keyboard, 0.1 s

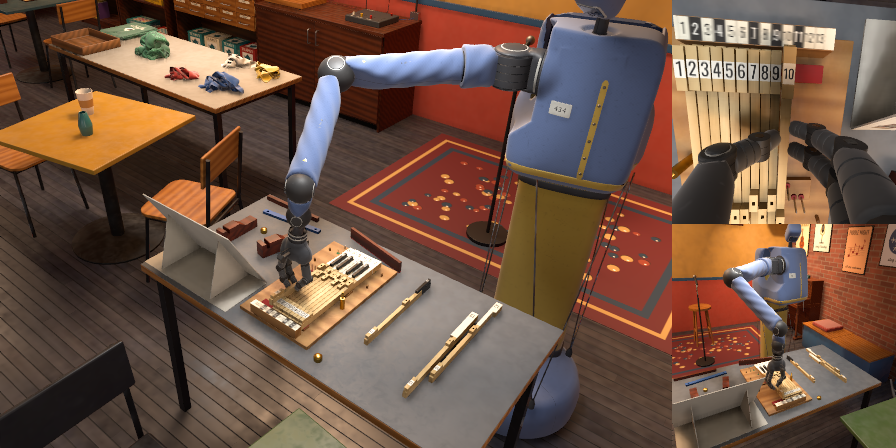R -107 1215 1498, -6 100 1, -76 -6 64, 8, tips 0 -15 176, 15 15 178, -15 15 178. Base. Camera 1293, 1 55 84, 100 -2 0

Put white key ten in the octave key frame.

> z4 thumb 0 -2 1 index 0 2 0 middle 0 2 0
